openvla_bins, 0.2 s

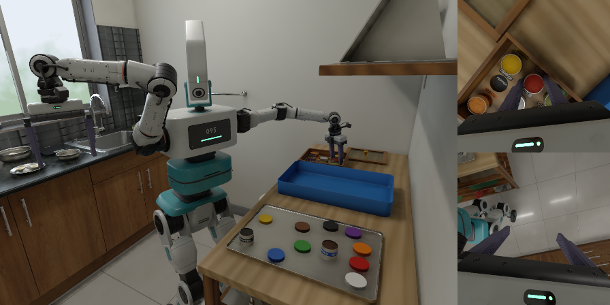R -478 15 804, 3 95 32, -79 22 -57, 128. L 629 47 1570, 20 91 37, 35 28 -89, 56. Base. Camera 614, -3 -95 -32

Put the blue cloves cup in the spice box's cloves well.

128 128 128 128 128 128 255 126 104 119 128 129 129 111 128 128 128
